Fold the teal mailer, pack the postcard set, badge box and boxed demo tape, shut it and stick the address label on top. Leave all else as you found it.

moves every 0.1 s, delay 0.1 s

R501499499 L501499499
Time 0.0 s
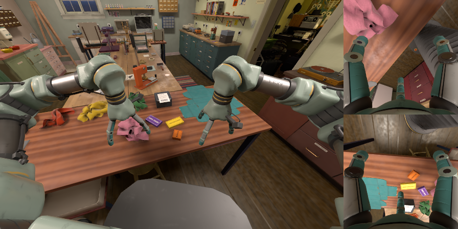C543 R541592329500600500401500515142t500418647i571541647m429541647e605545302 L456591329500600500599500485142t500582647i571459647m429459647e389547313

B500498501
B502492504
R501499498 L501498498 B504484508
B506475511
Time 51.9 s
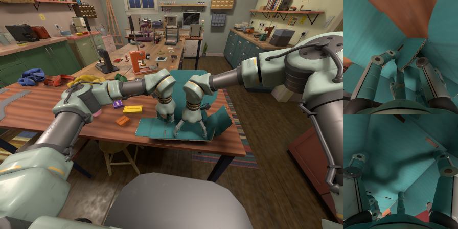C543 R523612346500600500495500400142t500420646i571540646m430541646e574520311 L495607358504599516532484593000t500505646i511498646m495495646e425556332

Rt500502501i496491502 L500519502
Rt500501501
Ri496492502
hold
Ri495492503
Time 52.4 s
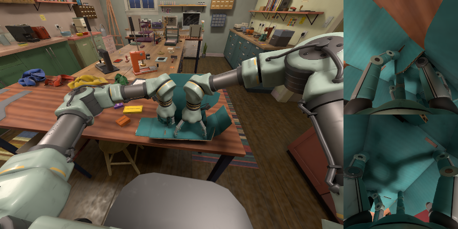C543 R523612346500600501495501400142t500421647i571539646m430540647e574520312 L495610359504599516531483594000t500504646i511496646m495495646e425559333

Rm501499500
R503509501t500506500i491494501m505497500 Lt500483489i475512484m520514484
R503499500t500511500i488494501m510495500 L499510501t500476483i468516475m528518475
R503482499t500511500i488494501m511494501 L499510500i467517474m528519474
R504457498499499500500t500511500i488494501m512494501
R506435496500497501500t500506500i490495500m510494500
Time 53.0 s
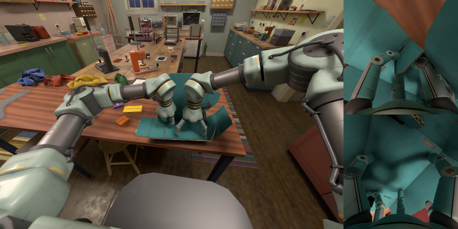C543 R523608345500600500495500400123t500431647i560534647m439535647e574519310 L495610357504599516531484594000t500503645i510496646m495495645e425559331

R511426495501493501500t500504500i490495500m509495500
R520432493502484504500t500504500i490495500m509495500
R535447491503470507500t500505500i490494500m510495500e544479469
R548463488505458511500t500508500i492495500m510495500e563494465
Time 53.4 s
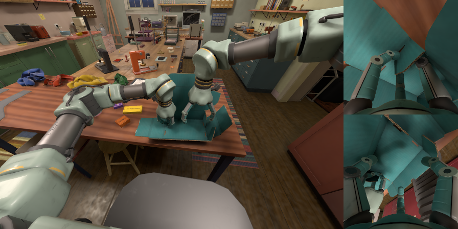C543 R528583343497600502509502400102t500437647i548528647m450529647e580505301 L495610357504599516531483594000t500503645i510497646m495495645e425559332

R557475486507453514500t500509500i496498500m504498500
R559485486510454517500t500509500i497499500m504498500
R558496487514461521500t500508500
R557505489517468525500t500505499i488493498m512493498
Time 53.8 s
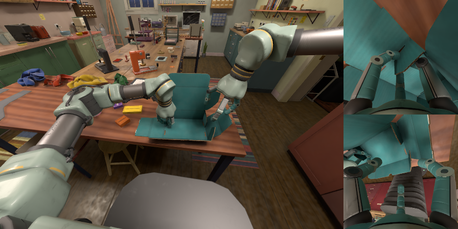C543 R548574339476597505559518421085t500448647i542525647m457525647e606506287 L495610357504599516531483594000t500503645i510497646m495495645e424559332

R555511490518474528500t500500499i499499500m501499500
R554515491518478529500t500501500i502501500 L500510500499500503500
R553518491518480530500 L500511500498500507500
R550524492517482528500 L501512500498501511500
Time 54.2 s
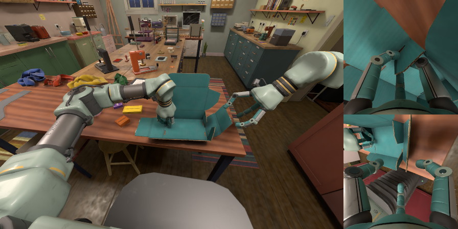C543 R567578335441580512567556452079t500451647i540523647m460523647e632528268 L495610357503599516530484594000t500503645i510497646m495495645e424559332

R542538494514485521500 L501512501498501514500
R527549497510490514500e507533491 L501512501498501515500
R506552499505494507500 L501511501498500515500
R485542501502498503500 L500511501498501515500
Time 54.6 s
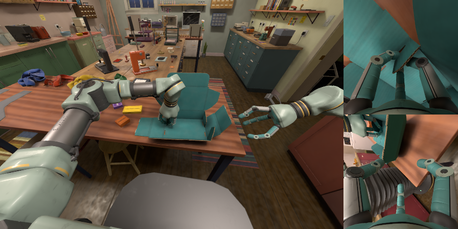C543 R580592333421560512556579473080t500452647i541524647m459524647e640546258 L495611358487598515532490594000t500503645i511497646m495495645e432554334

R462523502502500504500 L500511500498501515500
R448505501502503506500 L500511500498501513500
R441496497503506508500
R444495493503510509500
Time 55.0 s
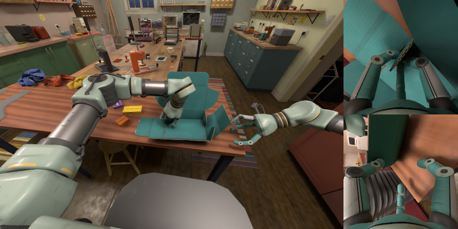C543 R567600333417555514550583475080t500452647i541524647m459524647e639552261 L495611358472595515533495594000t500503645i512497647m495496645e442548335

R453498488503513510500e504507491 Li465517473
R462500486503515510500 L498511500498501502500
R466500489504514510500
R470500496504512509500
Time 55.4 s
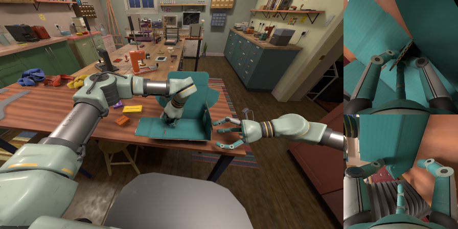C543 R550599330415544529536589471080t500452647i541524647m459524647e640554259 L496610358471595515533495594000t500503645i512497647m495496645e444548335

R480499506503508505500
R490497514502505502500
R498495520503502500500
R501494523505501499500t500500499
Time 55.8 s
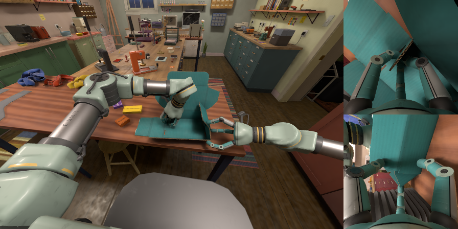C543 R544598333416536540527592472081t500452647i541524647m458524647e639557261 L496610358471595515533495594000t500503645i512497647m495496645e444548335

R502494523508500497500
R501495520508499496500
R499497513505496497500m503499499
R497499508503493499500
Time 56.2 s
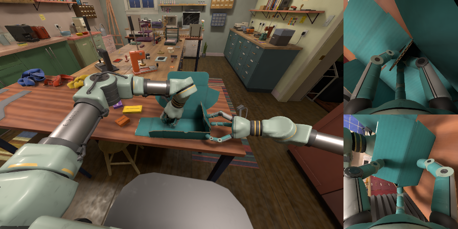C543 R545596340416536542530593480082t500452646i541524647m455524647e638557264 L496610358471595515533495594000t500503645i512497647m495496645e444548335

R495499504502488499500t500500501m505500499
R495499503502486499500m506500500
Rm507501500
hold
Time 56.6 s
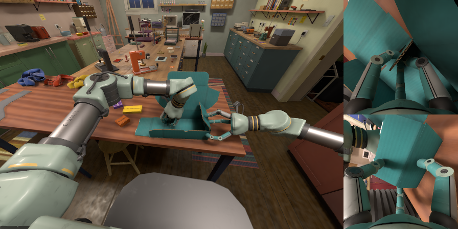C543 R543596341411536529533593487082t500452647i541524647m455524646e636561268 L496610358471595515533495594000t500503645i512496647m495496645e444548335

Rm508501500
hold
Rm508500500
Rt500503500
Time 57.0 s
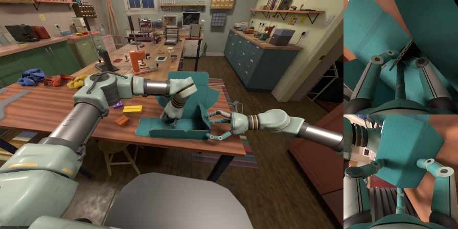C543 R543596341411536529533593487081t500452647i541524647m457524646e636561268 L496610358471595515533495594000t500503645i512497647m495496645e444548335

Rt500517501
hold
Rt500511501
Rt500500501m508501499
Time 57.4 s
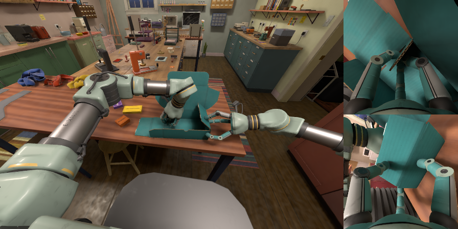C543 R543596341411536529533593487072t500465648i541524647m458524647e636561268 L496610358471595515533495594000t500503645i512497647m495496645e444548335

Rt500496500m508502499
Rt500495500m508503499
R499500501
hold
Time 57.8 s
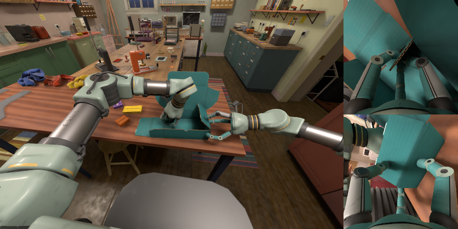C543 R543596341411536529533593487074t500461648i541524647m459525646e636561268 L496610358471595515533495594000t500503645i512497647m495496645e444548335

hold
R495498500497498487500e496478511
R492497500495497475500
R489496501494498466500
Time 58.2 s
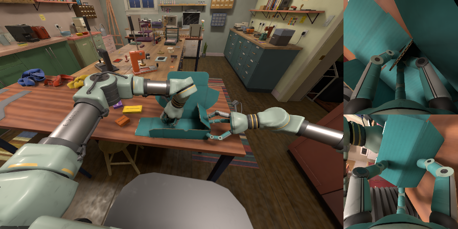C543 R542596341414543527540590485074t500460648i542524647m461527646e635559269 L495611358471594515532495594000t500503645i512497647m495496645e444548335

R489498501494500464500
R489502502493501463500i499499500
R490505502492502463500m503499500
R491509503492502463500
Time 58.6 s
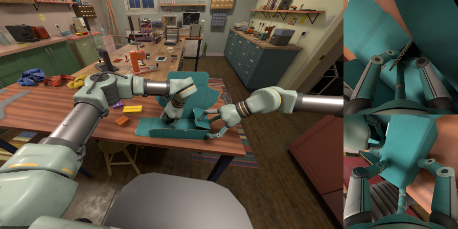C543 R539597341440577521574563479074t500460648i542525647m463528646e626534281 L496611358471594515533495594000t500503645i512497647m495496645e444548335

R493513503492502464500
R494516503493501464500
R495518503494499466500e430475534
R499516500496492473500e446488526
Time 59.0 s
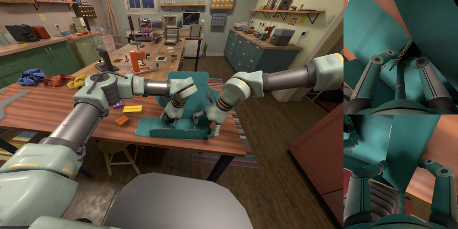C543 R538602341480597513594523473074t500460648i542524647m462527646e603514294 L496611358471594515533495594000t500503645i512497647m495496645e445548335

R503513497497485481500e469500517
R507510497498482489500e491508509
R507508500499484495500e502511505
R504505508t500502500m503500500e502510504
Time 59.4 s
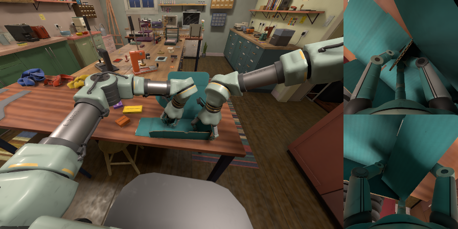C543 R540607340500600508599501490076t500458649i542526646m462527646e590512301 L496611357471594515533495594000t500503645i512497647m495496645e445548335

R501503514t500502500e496508506
R499501512501501500500e496506505
hold
R500499502
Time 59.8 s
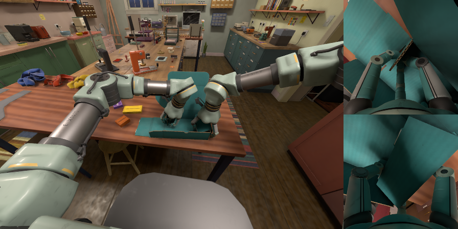C543 R540608344500600509600500494074t500458649i541525647m465527646e590515303 L496611357471594515533495594000t500503645i512497647m495496645e445548334

R500500501500500500500
Ri501498500
hold
R500499500
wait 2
R501500500
